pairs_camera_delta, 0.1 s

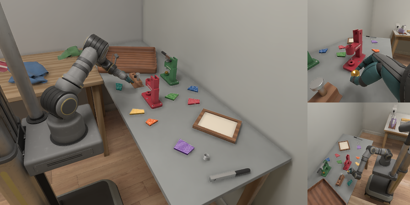R -133 -130 1187, 59 37 72, 52 51 -68, 10, tips 13 22 105, 13 53 105, 6 38 53. Base. Camera 1473, 3 -81 -58

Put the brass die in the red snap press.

position x=+31 y=+34 z=-23 rotation rx=-0.4 ry=+11.0 rz=+7.8 grip=-10 thumb thumb_x=+1 thumb_y=+8 thumb_z=-2 index index_x=+1 index_y=-8 index_z=-2 middle middle_x=+0 middle_y=+0 middle_z=+1 | base forward=+0 left=+0 turn_left=+0.0
